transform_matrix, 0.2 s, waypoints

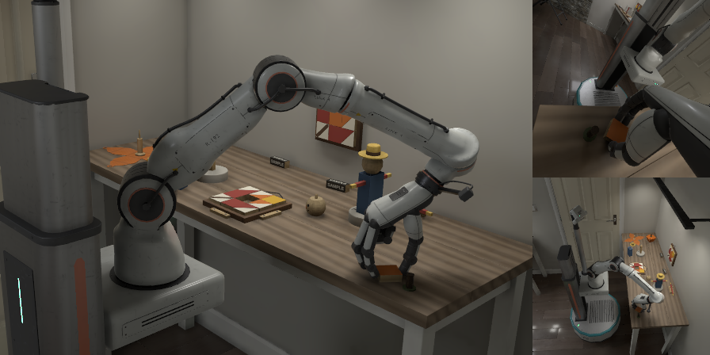R 450 -343 824, 0 0 -100, -78 62 0, 46, tips 21 31 176, 33 99 178, 9 99 178, -14 57 93, -30 56 84. Base. Camera -748 -1155 1499, 67 67 -32, 71 -70 3
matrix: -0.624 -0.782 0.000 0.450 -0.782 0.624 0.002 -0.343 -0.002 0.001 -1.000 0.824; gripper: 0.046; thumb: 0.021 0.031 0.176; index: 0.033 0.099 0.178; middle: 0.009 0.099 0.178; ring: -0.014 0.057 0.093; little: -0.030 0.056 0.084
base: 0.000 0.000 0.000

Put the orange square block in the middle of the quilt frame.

matrix: -0.624 -0.782 0.000 0.450 -0.782 0.624 0.003 -0.343 -0.002 0.002 -1.000 0.824; gripper: 0.030; thumb: 0.022 0.042 0.175; index: 0.033 0.094 0.177; middle: 0.009 0.096 0.177; ring: -0.014 0.057 0.089; little: -0.029 0.057 0.080
